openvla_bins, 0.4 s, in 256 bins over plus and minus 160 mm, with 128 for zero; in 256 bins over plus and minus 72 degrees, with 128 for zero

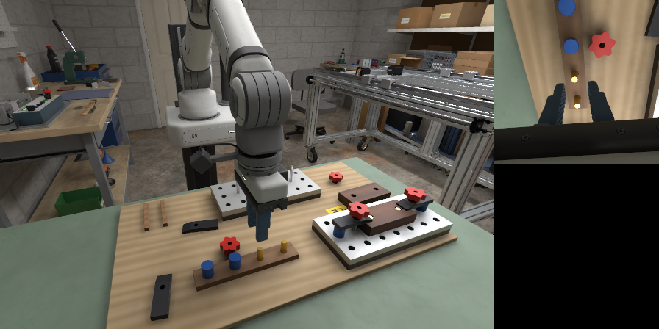R 19 110 442, 1 88 47, -35 -44 83, 28. Base. Camera 404, -1 -88 -47

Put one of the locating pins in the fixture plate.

131 161 144 128 128 128 65 128 128 128
